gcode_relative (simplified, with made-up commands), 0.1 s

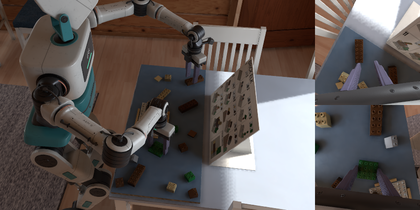R 424 -156 25, 0 0 -100, -86 51 0, 63. L 578 231 85, 0 0 -100, 57 -82 0, 45. Base. Camera 438 -1028 1224, -1 68 -73, 100 3 1

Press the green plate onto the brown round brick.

T1 G91 G1 X0.0 Y0.0 Z0.0 A0.0 B0.0 C0.0 S52.8
